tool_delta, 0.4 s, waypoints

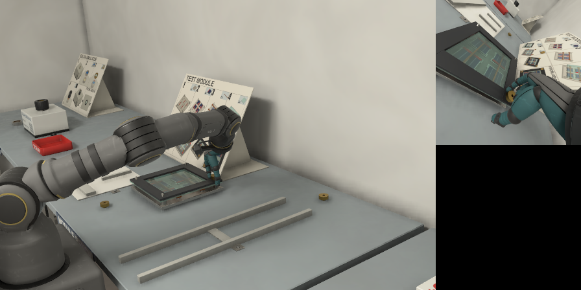R -52 515 1319, 0 100 0, -31 0 95, 36, tips 12 5 104, 14 72 106, 5 36 62. Base. Camera 565, -2 30 95, 100 8 0

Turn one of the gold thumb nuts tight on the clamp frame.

R476492500500500501502t500500500i498504499m500500500 B500500500
